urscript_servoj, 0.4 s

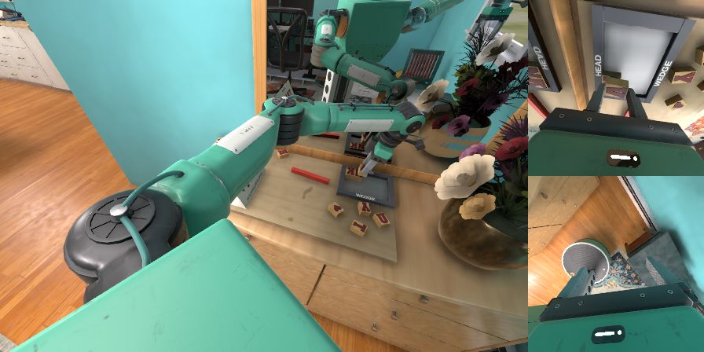R joints 22 114 -5 125 119 -91 29, 375 -439 347, 0 0 -100, 1 -100 0, 110. L joints 85 25 -91 56 80 -94 -33, 764 279 94, -8 20 -98, -90 -44 -2, 41. Torso joints 545. Base. Head 50 44. Camera 120 74 610, 45 55 -70, 77 -64 0
servoj([0.3872, 1.9864, -0.0841, 2.1734, 2.0777, -1.5958, 0.5076]) # right
rq_move(0) # right
servoj([1.4845, 0.4366, -1.5886, 0.9709, 1.3928, -1.6431, -0.5784]) # left
rq_move(160) # left
set_torso([0.545])
set_base([0.000, 0.000, 0.0000])
set_head([0.8766, 0.7633])

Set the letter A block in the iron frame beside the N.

servoj([0.3931, 1.9815, -0.1003, 2.1815, 2.0685, -1.5869, 0.5113]) # right
servoj([1.4703, 0.3498, -1.5912, 0.8254, 1.3912, -1.6186, -0.5917]) # left
rq_move(179) # left
set_torso([0.550])
set_base([0.000, 0.000, -0.0004])
